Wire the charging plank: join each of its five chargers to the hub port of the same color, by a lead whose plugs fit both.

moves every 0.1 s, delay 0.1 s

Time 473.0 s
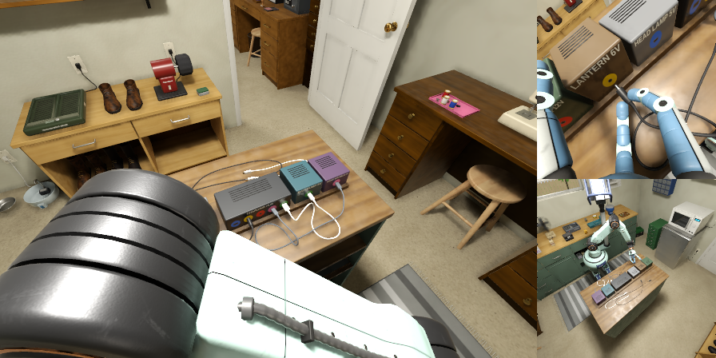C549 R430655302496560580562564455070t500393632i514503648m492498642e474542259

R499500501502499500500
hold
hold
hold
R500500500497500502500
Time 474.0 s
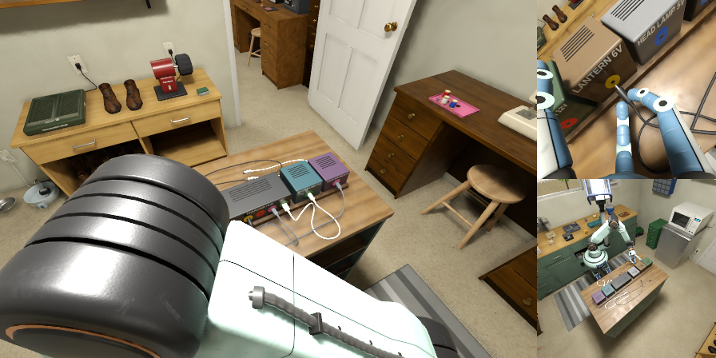C549 R429655304489563577557567453070t500393632i514503648m492498642e476540261

R501501501494500504500
R501500501494500505500
R501500501493500505500
R500500501494500504500
R500501502496501502500
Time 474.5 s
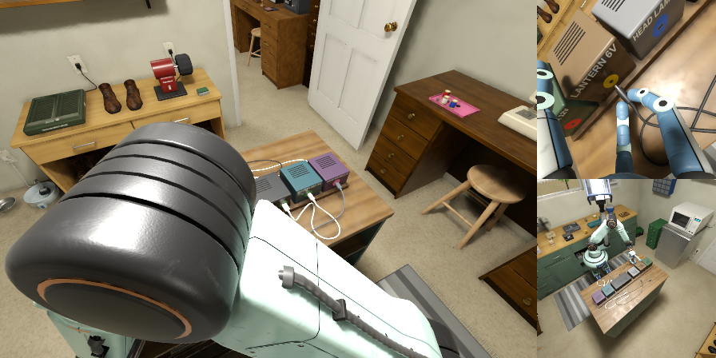C549 R429655304484571569552566445070t500393632i514503648m492498642e481536264

R499501502
R498500502
hold
R500500501
R500500502
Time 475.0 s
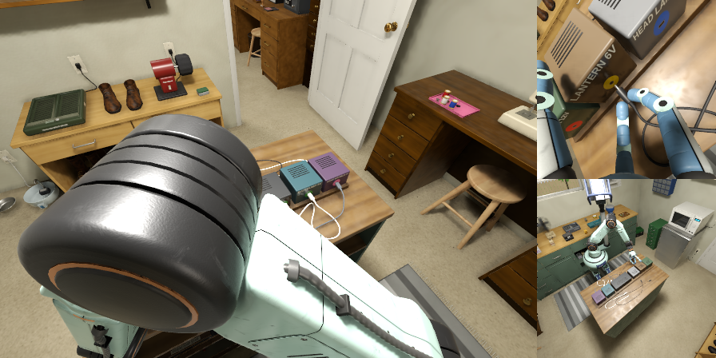C549 R429656305484572567551565443070t500393632i514503648m492498642e482536265

R499500502
R499500502
hold
R499500501
R499500502
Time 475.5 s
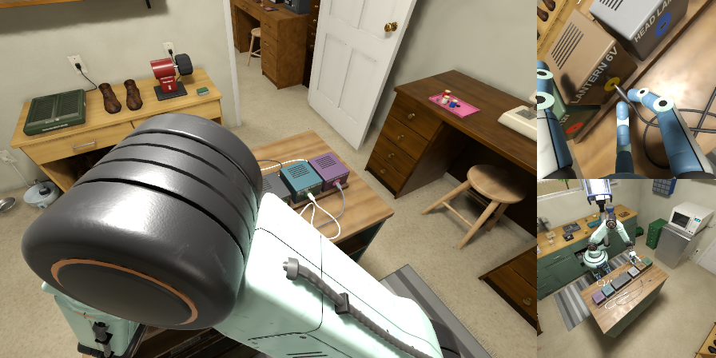C549 R428656306484572567551565443070t500393632i514503648m492498642e482536265

R499500502
hold
R499500501
R499500502
hold
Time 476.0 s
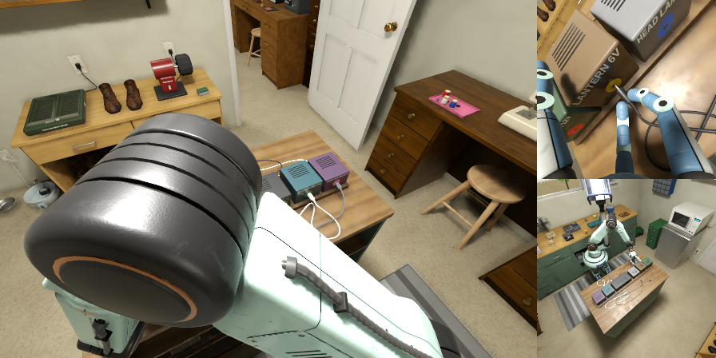C549 R428656307484572567551565443070t500393632i514503648m492498642e481536266

R499500501
R499500501
R500500502
R500500500
hold
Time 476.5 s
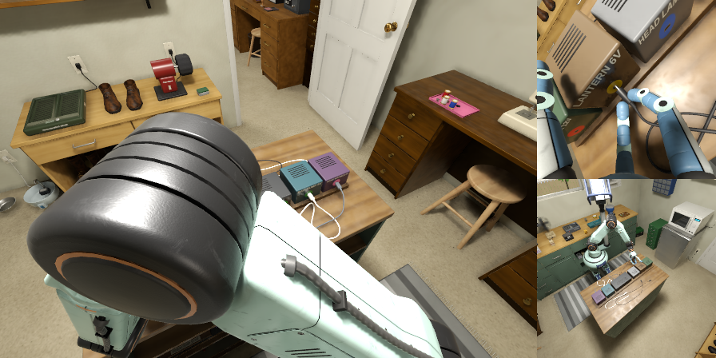C549 R428656307484572567551565443069t500393632i514503648m492498643e481536266

hold
hold
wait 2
R501498499497498499500
R501497499494497498500
R501496500493497497500
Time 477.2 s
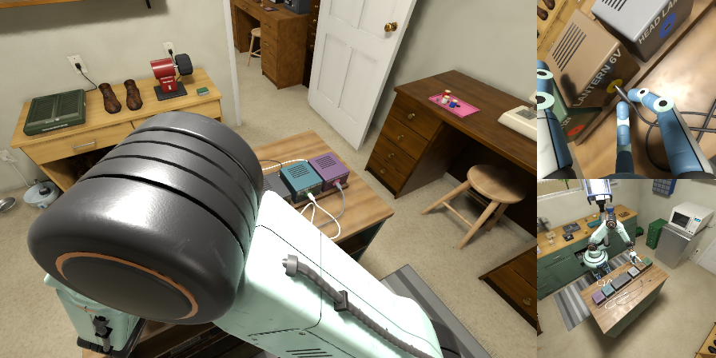C549 R428655307484573566552563442070t500393632i514503648m492498643e482536266

R500497500493498497500
R499498501495499498500
R499499502
hold
R499500501
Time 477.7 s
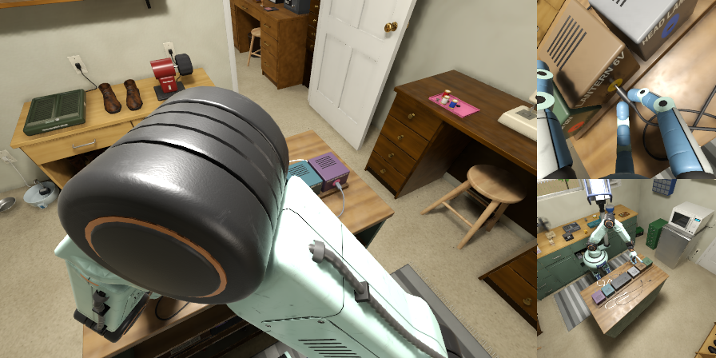C549 R428654307485580558556555439070t500393632i514503648m492498643e486533268

R499499501
R500499501
R500500501
R499501501
R499502501
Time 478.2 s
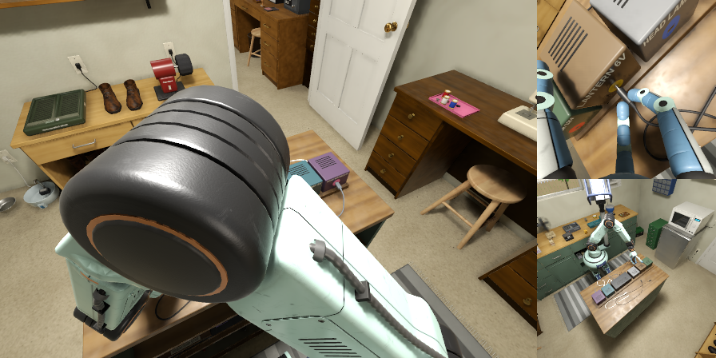C549 R428654307485580558556555439070t500393632i514503648m492498643e486533269

hold
R500500502
R501499502
R500498502
R499496501
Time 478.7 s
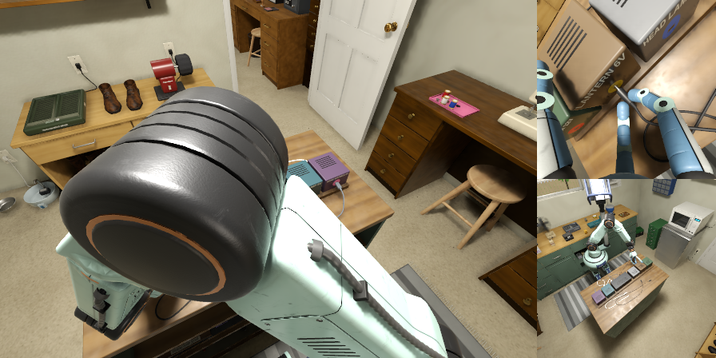C549 R428654308485580558556555439069t500393632i513503648m492499643e486533269

R498497501
hold
R498503502
R498505503
R499504503
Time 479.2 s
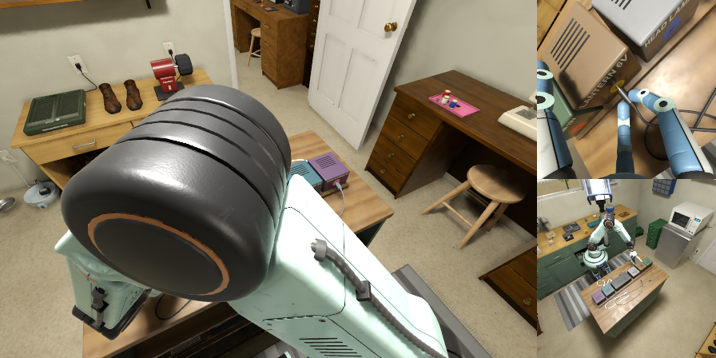C549 R427654308485580558556555439070t500393632i513504648m492500643e486533269

R499501502
R499497502
R499495502
R499498502
R499501502
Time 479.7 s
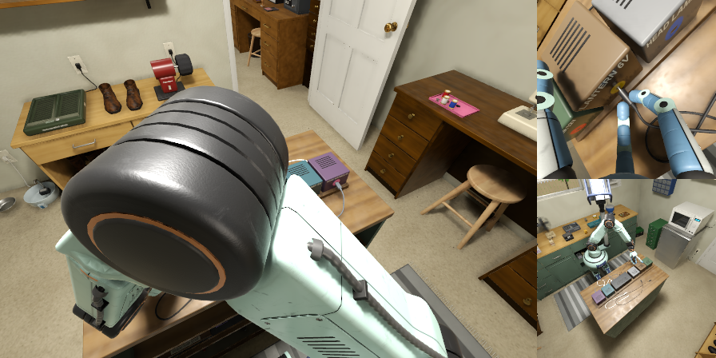C549 R427654308485580558556555439070t500393632i513506648m492499643e486533269

R500502502
hold
hold
hold
hold
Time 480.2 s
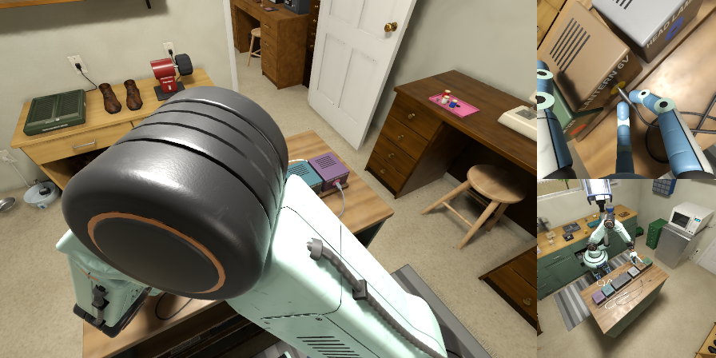C549 R427654308485580558556555439070t500393632i512506648m491499643e486533269

R499498502
R499498503
R500501504
R500504504
hold
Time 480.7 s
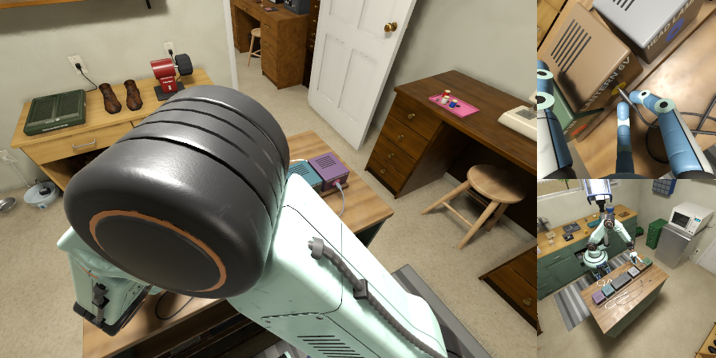C549 R427654309485580558556555439070t500393632i512507648m491499643e486533269

R499501503
R498498502
R497495502
hold
hold
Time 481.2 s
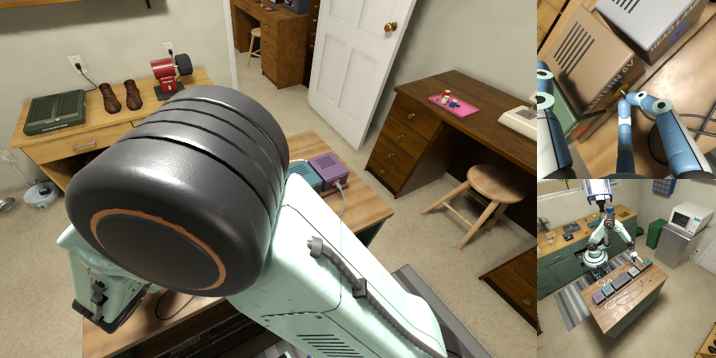C549 R426653310485580558556555439063t500393632i508504646m499497639e486533269

R501502501
R501503501
Rt500501501
Rt500503501
Rt500504502
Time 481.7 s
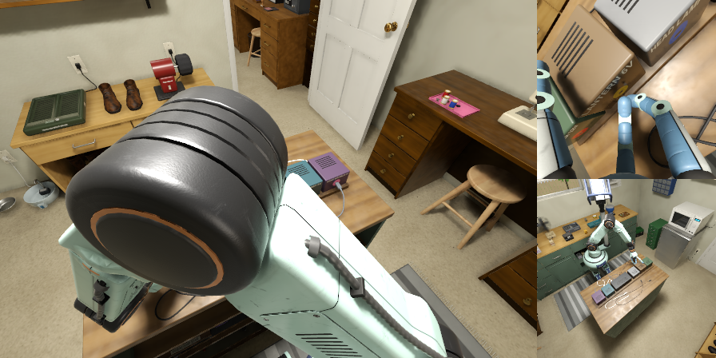C549 R426654310485580558556556439064t500394633i505504645m506494634e486534270

R500500500
R500501500
R501502500
R500500499
R499496499
R498495500
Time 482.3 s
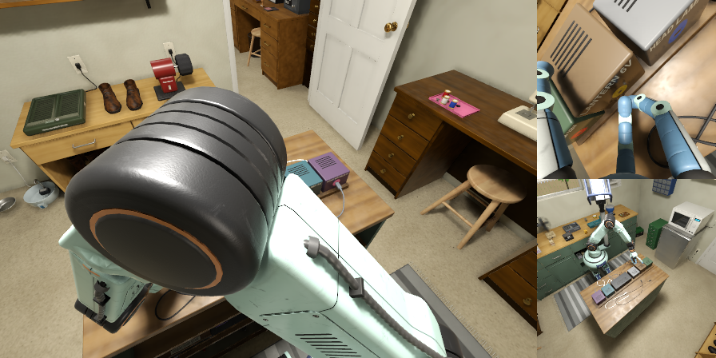C549 R426654310485580558556556439062t500397635i503504645m507494633e485534270

hold
R500502501
R501505501
R501505501
R500502501
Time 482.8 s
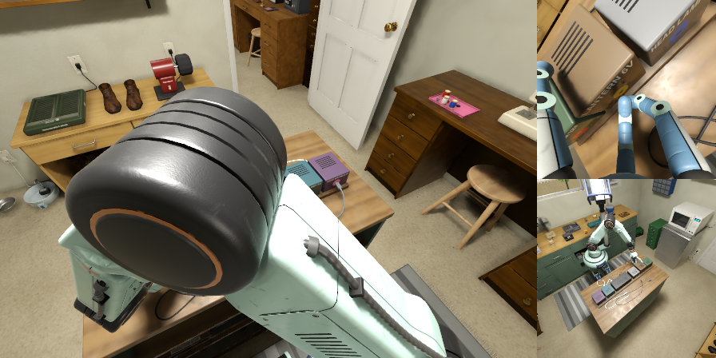C549 R426654310485580558556555439062t500397635i503504645m507494633e485534270

R500499501
R499497500
R500497499
R501499498
hold
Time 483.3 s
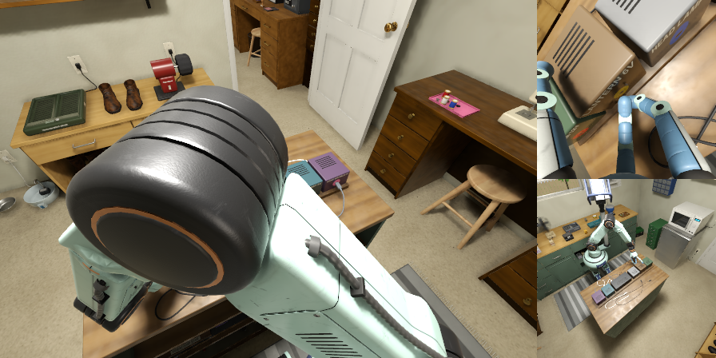C549 R426654310485580558556556439062t500397635i503504645m507494633e486534270

hold
Ri504500501m496504504
Ri511504501m484511512
Rm485511511
Ri511504501m485511509
Rm486509505
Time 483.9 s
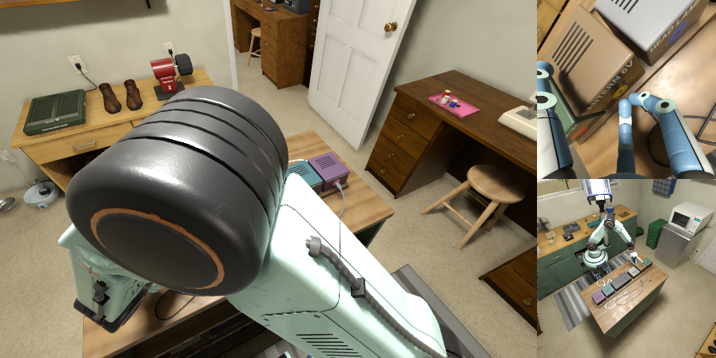C549 R426654310485580558556556439063t500397635i511507646m497501641e486534270

Rm489507503
hold
Ri501501500m496502501
Rt500499500
Rt500497499
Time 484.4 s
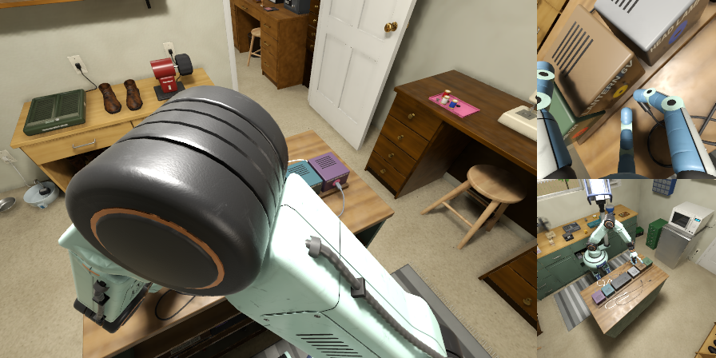C549 R426654310485580558556556439079t500398635i518510647m483510646e486534270

Rt500496498
hold
R501500498500500501500t500499499
R507501490500502505500t500501500
R514502482500504509500
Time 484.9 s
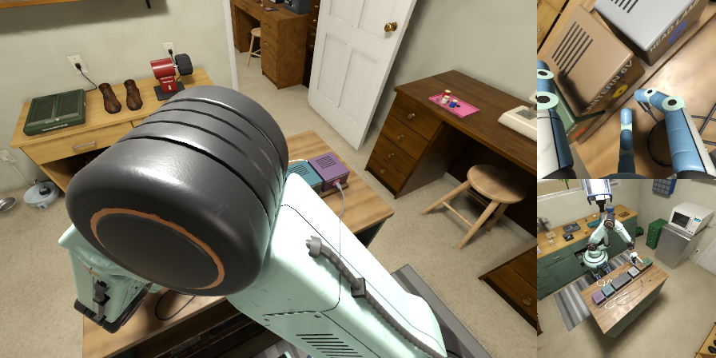C549 R426654309484580558556556439083t500393633i518511647m482510647e486533269

R517502478500505511500t500499500
R517502478500505512500
R517502478499505511500
R516502479499504511500t500501501
R509501487500503507500
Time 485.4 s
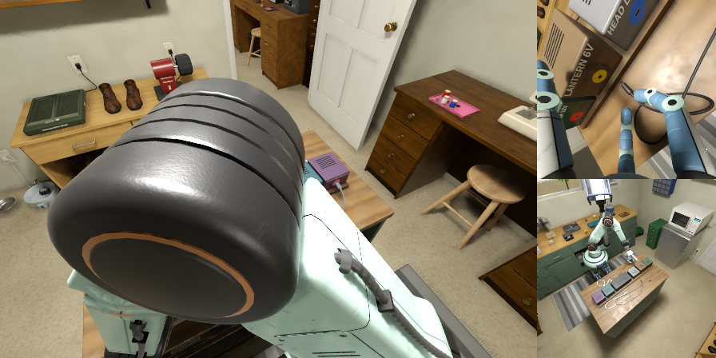C549 R435655298473576559538565434083t500393633i518511647m482510647e489530265

R503501496
Rt500501501
Rt500501500
Rt500515510
Rt500518510
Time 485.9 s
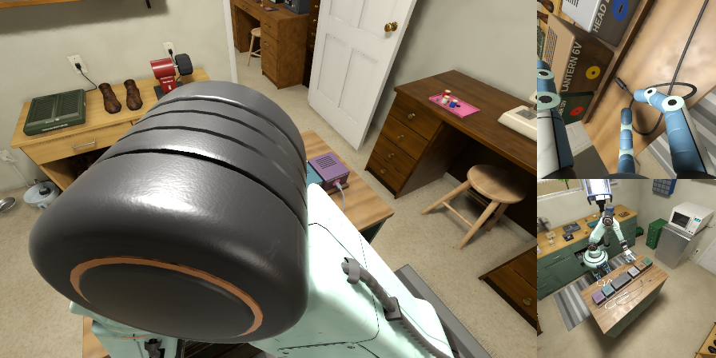C549 R437655295470574560533567433082t500395634i518511647m482510647e489530263

Rt500524512
Rt500536512
Rt500537509
Rt500542503
Rt500541496
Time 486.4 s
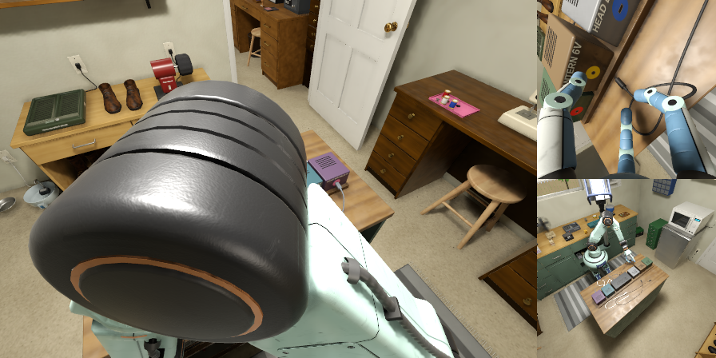C549 R437655295470574560533567433054t500437652i518511647m482510647e489530263

Rt500540491
Rt500537485
Rt500534480
Rt500529476
Rt500523478
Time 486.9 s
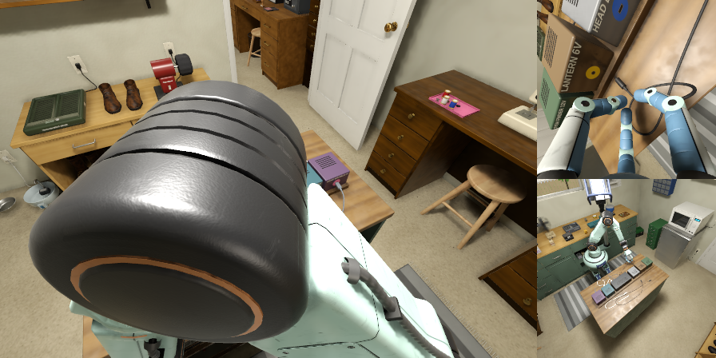C549 R437655295470574560533567433013t500498638i518511647m482510647e489530263

Rt500518480
Rt500498507
Rt500504496
Rt500506487
Rt500508488
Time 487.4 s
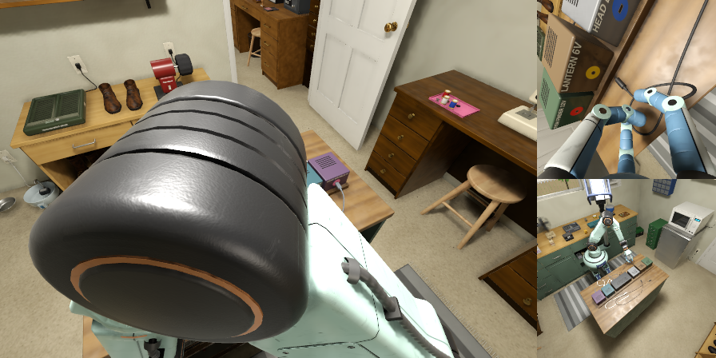C549 R437655295470574560533567433024t500519622i518511647m482510647e489530263

Rt500504491
Rt500501494
hold
Rt500500494
hold
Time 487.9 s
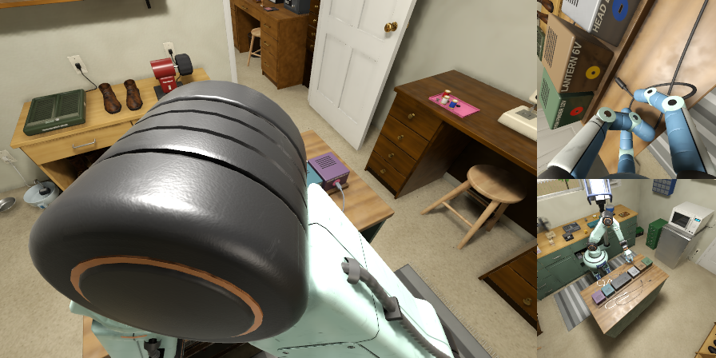C549 R437655295470574560533567433030t500528604i518511647m482510647e489530263

Rt500500498
hold
hold
R496502507500501500500t500500501
R492504513500503500500t500500502
R490504515500503500500
